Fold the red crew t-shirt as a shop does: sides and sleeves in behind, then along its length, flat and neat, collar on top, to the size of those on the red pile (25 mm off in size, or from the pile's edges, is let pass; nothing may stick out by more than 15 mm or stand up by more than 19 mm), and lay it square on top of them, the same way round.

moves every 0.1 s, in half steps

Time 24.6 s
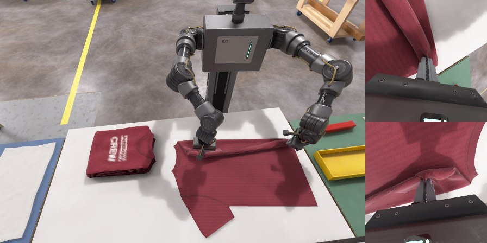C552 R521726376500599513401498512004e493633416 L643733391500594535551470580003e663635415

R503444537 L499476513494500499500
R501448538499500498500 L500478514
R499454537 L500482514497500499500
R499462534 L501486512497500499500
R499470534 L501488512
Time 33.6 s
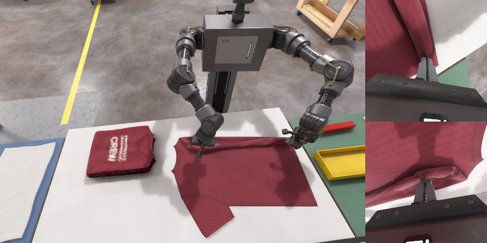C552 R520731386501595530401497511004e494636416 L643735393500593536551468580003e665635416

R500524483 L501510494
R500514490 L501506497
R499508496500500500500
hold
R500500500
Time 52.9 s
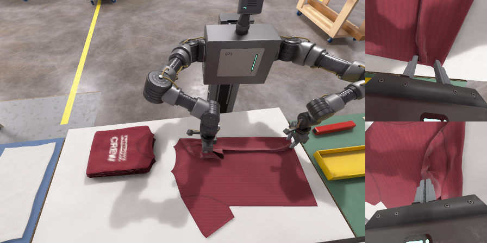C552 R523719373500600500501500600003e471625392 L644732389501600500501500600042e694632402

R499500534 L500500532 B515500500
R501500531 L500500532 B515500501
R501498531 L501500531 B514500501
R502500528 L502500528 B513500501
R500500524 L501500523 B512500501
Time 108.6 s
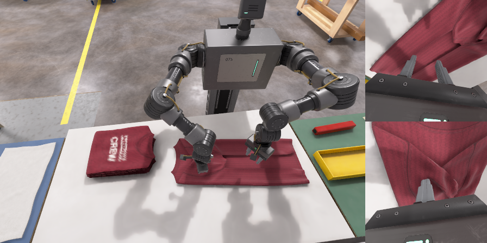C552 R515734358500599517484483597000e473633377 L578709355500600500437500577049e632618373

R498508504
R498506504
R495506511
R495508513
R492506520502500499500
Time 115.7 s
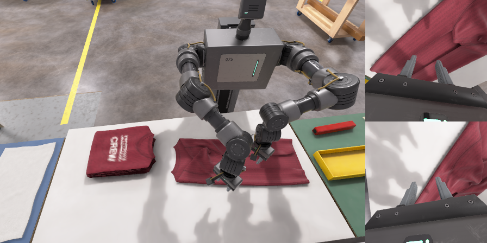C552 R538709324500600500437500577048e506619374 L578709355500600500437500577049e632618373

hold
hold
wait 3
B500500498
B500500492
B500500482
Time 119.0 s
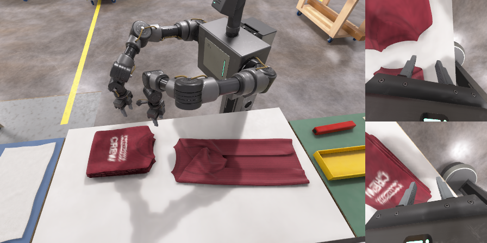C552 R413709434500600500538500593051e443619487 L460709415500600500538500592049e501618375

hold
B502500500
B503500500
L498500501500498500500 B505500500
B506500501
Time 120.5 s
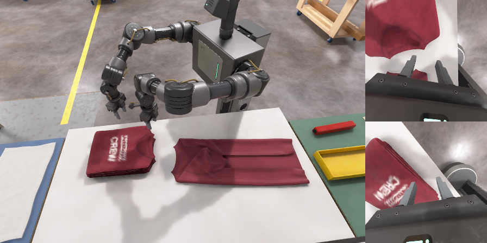C552 R404708429500600500538500593051e434619481 L451709410500600500538500593049e492618370

B511500500
B511500500
B511500500
B510500500
B510500500
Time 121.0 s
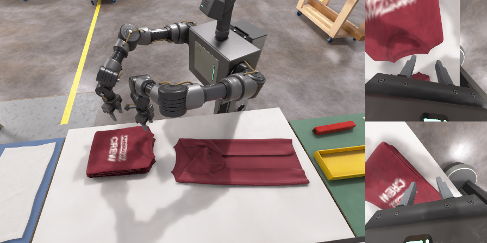C552 R399709426500600500538500593051e429619479 L446709407500600500538500593049e487618367

B509500500
B508500500
B507500500
B507500500
B506500500
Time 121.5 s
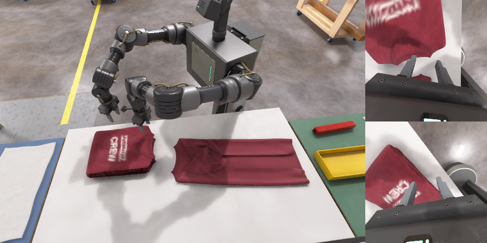C552 R396709425500600500538500593051e425619477 L443709405500600500538500593049e483618366

B504500500
B503500500
R501498502
hold
hold
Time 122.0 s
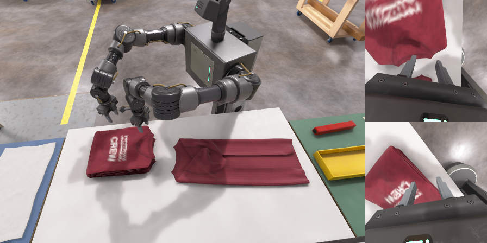C552 R394709424500600500538500593051e424619476 L441709405500600500538500593049e482618365

hold
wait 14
B500500501
B500500505
B500500511
B500500517
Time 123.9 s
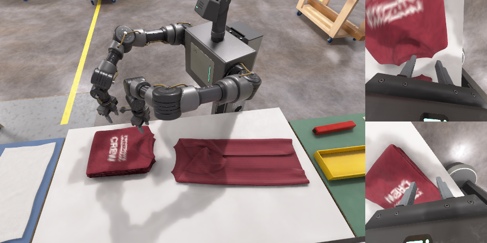C552 R395709422500600500537500593051e424619475 L442709403500600500536500593049e484618364

B500500523
B500500529
R501500497 L502500499 B500500535
B500500540
B500500546
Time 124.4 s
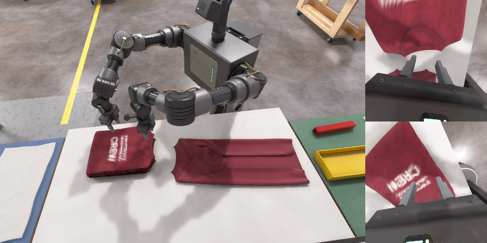C552 R402709405500600500526500597051e425619460 L450709392500600500526500597049e496618357

R502498499 B500500551
L502500499 B500500557
B500500561
R502500499 B500500565
L502498499 B500500569
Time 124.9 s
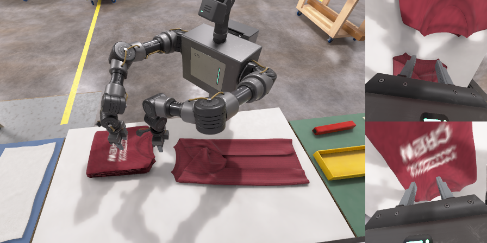C552 R419709376500600500506500600051e430619435 L469709373500600500506500600049e521618349

B500500573
B500500577
R503498501 B500500581
B500500583
L503500501 B500500584
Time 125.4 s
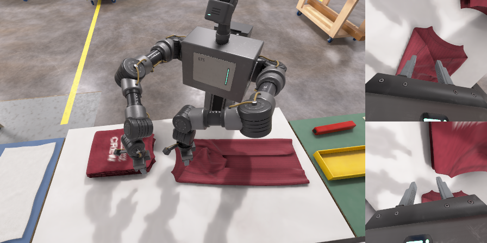C552 R447709347500600500481500598051e445619404 L497709356500600500481500598049e557618346

B500500586
R500500500 B500500589
B500500589
B500500591
B500500590
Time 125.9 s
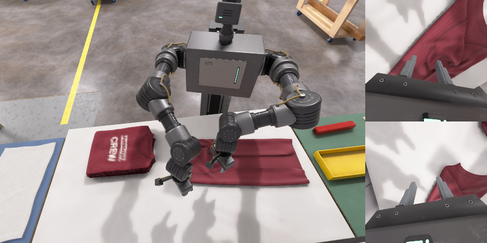C552 R497709319500600500449500586051e473620375 L540709345500600500449500586049e597618354

B500500590
B500500591
B500500590
B500500588
B500500585
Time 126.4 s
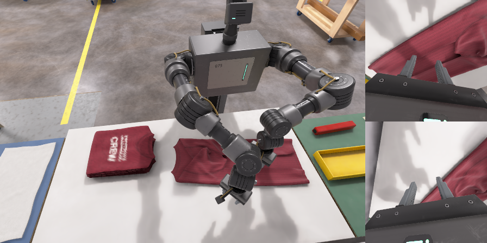C552 R549709311500600500424500565051e508620355 L581709349500600500424500565049e632618376

B500500583
B500500580
B500500577
B500500573
B500500572
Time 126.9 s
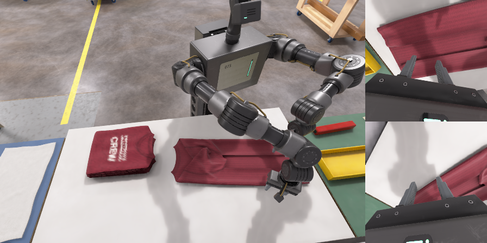C552 R590709316500600500410500544051e543620348 L612709361500600500410500543049e656618403

R498498501 B500500567
B500500561
B500500557
R497500499 B500500552
L499500498 B500500547
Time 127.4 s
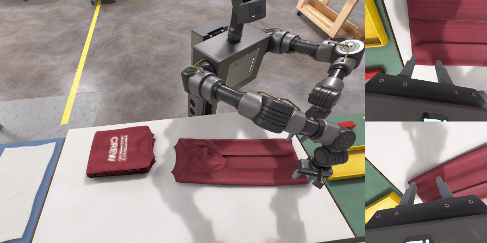C552 R627709331500600500402500520051e570619350 L638709380500600500402500520049e669618428

L499500498 B500500542
R499500498 B500500536
B500500530
L497498499 B500500524
R497500499 B500500518
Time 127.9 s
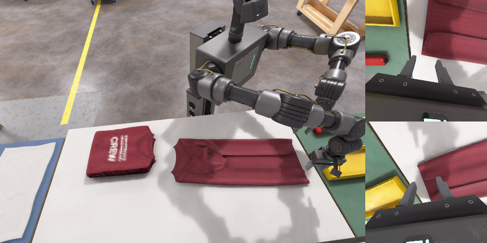C552 R643709340500600500400500509051e585619353 L648709391500600500400500509049e674618443

B500500512
R496500498 L499500498 B500500507
hold
hold
hold
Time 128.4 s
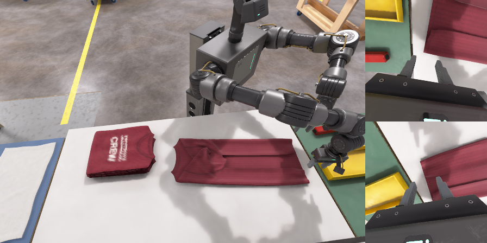C552 R647709343500600500400500506051e588619354 L650709394500600500400500505049e674618446

R498504501 L497504499
R496510501500500500497 L494510499
R493522500500498500500 L489522498500498500500
R490532500 L486530497
R490540500500496500500 L483538497500498500500
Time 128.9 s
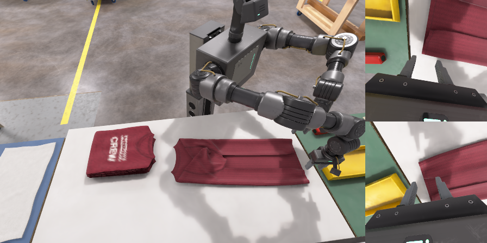C552 R646713343500600500400500505048e587621352 L648713393500600500400500504049e674621444

R490540500 L483542497500498500497
R490542500 L485544496
R490544500500498500500 L486544497500498500500
R492546498 L489544498
R493546500500498500500 L490546500499498498500
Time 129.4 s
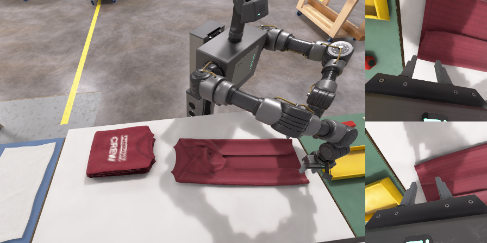C552 R643724343500600500400500503048e587628350 L645724392500600501400500503046e672629441

R496546501500498500500 L492546498
R496546501 L493546500500498500500
R497544499 L494544499
R497542499 L497544499
R500534500 L497534499
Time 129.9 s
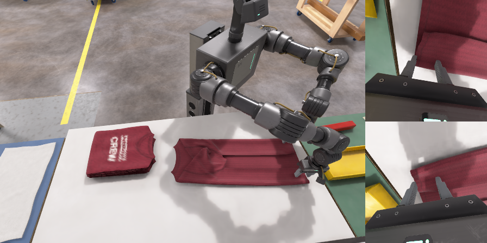C552 R643735343500600500400500502048e587636350 L644735392500600501400500502046e671637439

R498522501e499524498 L500522500
R500510500
hold
hold
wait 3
R500502500 L500504500
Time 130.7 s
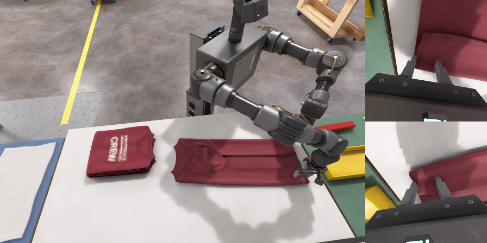C552 R643737343500600500400500502048e587639350 L644737392500600501400500502046e670639438

R500508500 L498510501
R500516500 L498516501
R500518500 L500518500
R500516500500500500497 L500516500
R500512500500500500508 L500510500
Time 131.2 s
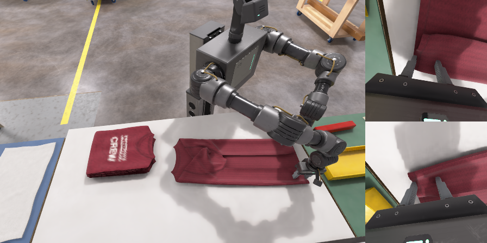C552 R643740343500600500400500502048e588641351 L643740392500600501400500502046e670641438

R498510501 L500508500
R498508501500500500510
hold
R500508500501500502490
R500508500501500502490 L500506500500500500493
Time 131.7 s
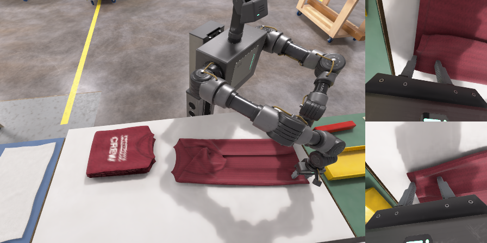C552 R643740343500600500400500502053e588641350 L643740392500600500400500502046e670642438

R496508501501500502490 L498506501
R493506500500500500490 L496506501500500500490
R492508498 L493506500500500500494
R493508500501500502490 L493506500500500500490
R493508500501500502490 L493506500
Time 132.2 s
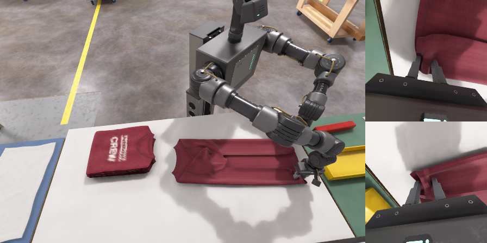C552 R642740343501600500400501502027e587641349 L642740392501600500400501502027e670642438

R493508500501500502495 L496506501501500502495
R491508501 L493506500
R491508501498500501493 L493506500500500500493
R490508500 L493506500500500500500
R490506500501500502493 L494506502500500500493
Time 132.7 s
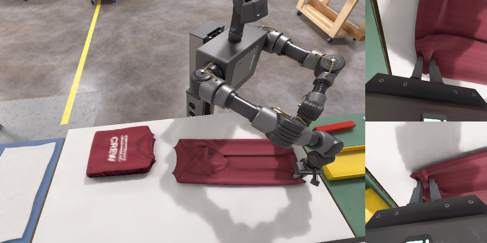C552 R640740343501600499400501502018e586641348 L641740392501600500400501502017e669642437

R492508498 L493506500
R493508500501500502495 L493506500501500502495
R493508500 L493506500
R490508500500500500495 L493506500500500500495
R490506500500498500495 L491506501500500500495
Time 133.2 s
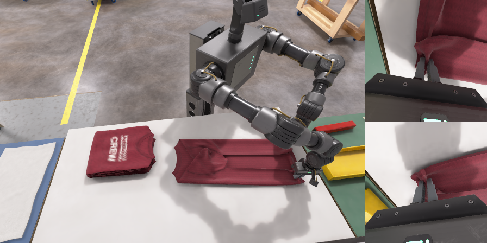C552 R639740343500600500400500502008e585640347 L640740392500600500400500502009e669642437

L491506501
R494508499501500502500
hold
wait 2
L497508499
hold
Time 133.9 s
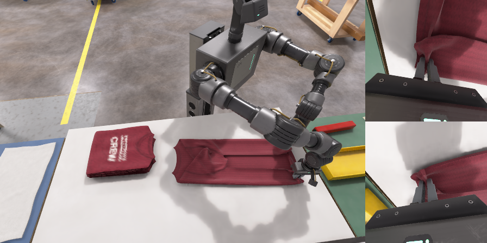C552 R638740343501600500400501502008e584640346 L639740392501600500400501502009e669642437

hold
R496502501499500503500 L497502499501500502500
R493496500 L497494499
R493486500501500504500 L494484499
R492474498 L492474498501500502500
R487460502 L486460500499500503500
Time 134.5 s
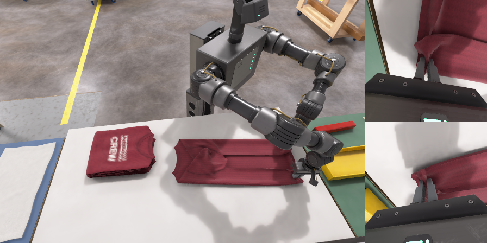C552 R637738343499600500400499502008e584638346 L638738392500600500400500502008e669640437

R479452502499500503500 L479452502499500503500
R473446503501500504500 L473448503501500504500
R468444502 L468446502
R462446501501500504500 L462448501502500506500
R460448501500500507500 L460448501
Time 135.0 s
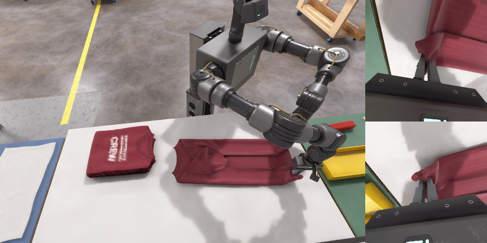C552 R632727343497600500400497502008e578629342 L633727392497600500400497502008e668633437

R458450502500500507500 L458450502500500507500
R458450502500500507500 L458450502e488456496
R456452503500500507500 L458452502500500507500e482448495
R456454503502500506500 L455454501502500506500e481452493
R453454502502500506500 L453454502502500506500e485466496
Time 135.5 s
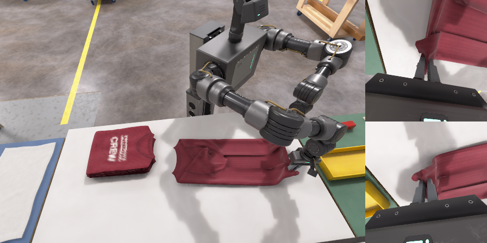C552 R621713344492600500400492501008e571619338 L622713393492600500400492502008e665623435

R452454501500500507500 L453454502500500507500e485474496
R453454502500500507500e469460494 L453454502500500507500
R453456502500500507500e470452499 L452456504500500507500
R452458504501500509500e475446505 L451458502500500507500
R451458502501500509500e471452503 L451458502500500507500
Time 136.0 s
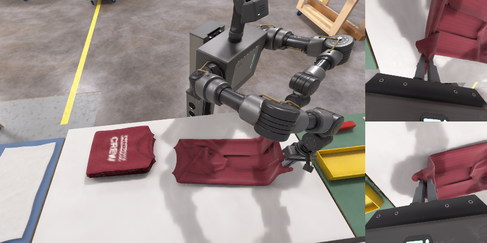C552 R609703344486599500401486501008e563609337 L610703393487599500401487502008e661617434

R451458502500500507500e468462500 L451460502500500507500
R451458502500502507500e464466497 L451458502500500507500
R451460502500502507500e468460502 L451460502500500507500
R453464502500500507500e472456509 L453464502502500506500
R461468502502500506500e477462508 L461470502502500506500
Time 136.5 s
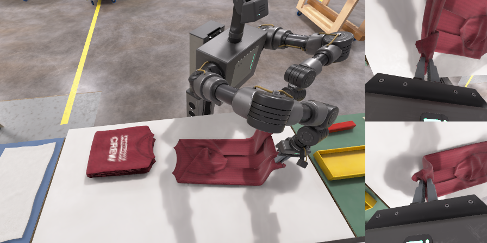C552 R599694344482598500402482502008e555599337 L599694393482598500402482502008e657612433

R471476503502500506500 L469476501
R479484502 L478484500501500504500
R487490499 L486490500
hold
R498498501
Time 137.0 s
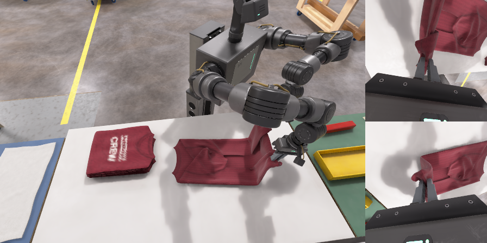C552 R593689344479598501402479502008e551595337 L593689393479598501402479502008e654610432

hold
hold
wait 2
L501500502
R503500501 L502500503500498500500 B500500499
R504500502 L504500502 B500500497
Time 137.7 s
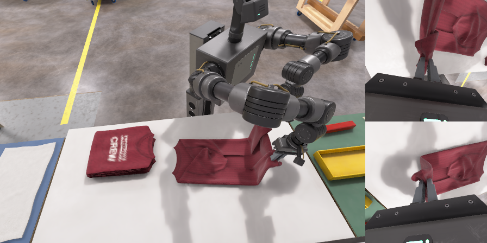C552 R593689344479598501402479502008e551595337 L593689393479598501402479501008e655611432

R507500503500498500500 L504500502 B500500494
R507498503 L504500502 B500500492
R509498503500498500500 L504500502500498500500 B500500490
R512498504500496500500 L508498504500496500500 B500500488
R516500506 L510498508500496500500 B500500485
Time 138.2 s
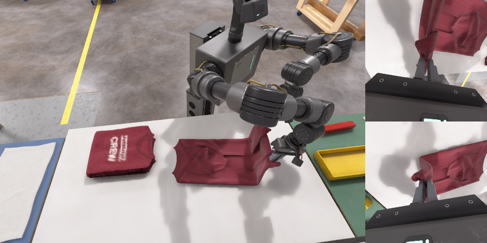C552 R591689344479598501402479503008e549595338 L592689393479598501402479503008e655611430

R522500507500496500500 L513500508500496500500 B500500484
R526500509498494501500 L516500509500494500500 B500500483
R529500511498492501500 L518500509500494500500 B500500481
R532500512500492500500 L521500513500492500500 B500500479
R535498513500494500500 L522500512500492500500 B500500478
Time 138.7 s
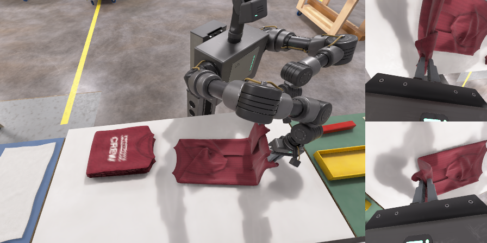C552 R589689343478598501402478504008e547596341 L591689392479598502402479504008e656611425

R538498510500492500500 L524500510500492500500 B500500477
R539500512500492500500 L525500512500492500500 B500500476
R542500513500490500500 L527500515500490500500 B500500475
R545500513500490500500 L528498517500490500500 B500500476
R549500515500490500500 L530498516500490500500 B500500475
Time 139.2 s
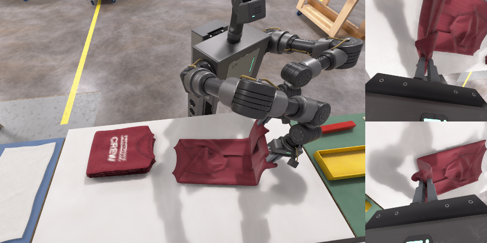C552 R587689343478598501403478505008e545596346 L590689392479598502402479505008e658612420

R549500515500490500500 L530500516500490500500 B500500475
R546500515500490500500e545498527 L529500514501490502500 B500500475
R546500515500490500500 L530500516501490502500 B500500475
R547498516500490500500 L530500516500490500500 B500500475
R549498515499490498500 L528500517500490500500 B500500477
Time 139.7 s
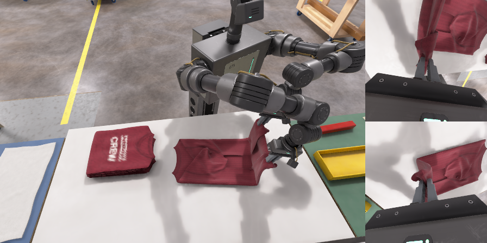C552 R587689343478598501403478506008e545597352 L590689391479598502402479506008e661612414

R549500515499490498500 L528500517500490500500 B500500478
R546500515500490500500 L529498514500488500500 B500500478
R543500514500490500500 L529500514500490500500 B500500479
R542500513500490500500 L526500514500490500500 B500500481
R539500512500490500500 L526500514500492500500 B500500483
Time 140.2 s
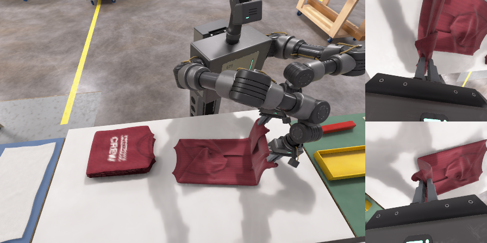C552 R588689343479598501402479505008e546598358 L591689392479598501402479505008e663613410

R537500511500492500500 L523500513500492500500 B500500484
R534500511500492500500 L522500512500492500500 B500500486
R531500510500494500500 L518500509500494500500 B500500488
R528500510500494500500 L516498509500494500500 B500500490
R524500508500494500500 L516500509500494500500 B500500492
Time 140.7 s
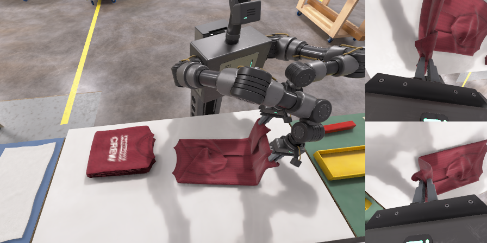C552 R590689344479598501402479504008e549599362 L592689392479598501402479504008e665613407

R522500507 L513500508 B500500495
R516498506500496500500 L511500505500496500500 B500500497
R513498505 L508498504
R509498503 L505500504
R506500501 L502500503500498500500
